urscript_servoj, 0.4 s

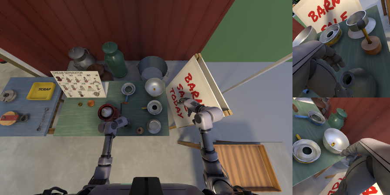R joints -11 19 126 32 -77 -17, 400 -280 285, 0 0 -100, 87 50 0, 96, tips 15 -12 123, 26 105 124, 5 106 125, -16 106 122, -40 102 103. L joints -17 2 101 36 -67 -68, 306 185 91, 0 0 -100, -50 86 0, 49, tips 15 -15 124, 23 -79 125, 5 -79 126, -11 -40 66, -27 -38 59. Torso joints 619. Base. Head 0 69. Camera 216 0 987, 36 0 -93, 0 -100 0
servoj([-0.1891, 0.3384, 2.1925, 0.5518, -1.3510, -0.2952]) # right
rq_move(0) # right
set_thumb([0.015, -0.012, 0.123]) # right
set_index([0.026, 0.105, 0.124]) # right
set_middle([0.005, 0.106, 0.125]) # right
set_ring([-0.016, 0.106, 0.122]) # right
set_little([-0.040, 0.102, 0.103]) # right
servoj([-0.3012, 0.0279, 1.7659, 0.6258, -1.1738, -1.1941]) # left
rq_move(124) # left
set_thumb([0.015, -0.015, 0.124]) # left
set_index([0.023, -0.079, 0.125]) # left
set_middle([0.005, -0.079, 0.126]) # left
set_ring([-0.011, -0.040, 0.066]) # left
set_little([-0.027, -0.038, 0.059]) # left
set_torso([0.619])
set_base([0.000, 0.000, 0.0000])
set_head([0.0005, 1.2000])

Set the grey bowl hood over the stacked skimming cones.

servoj([-0.2845, 0.0273, 1.6913, 0.6405, -1.1273, -1.2316]) # left
set_thumb([0.015, -0.014, 0.124]) # left
set_base([0.000, 0.000, 0.0001])
set_head([-0.0022, 1.1997])
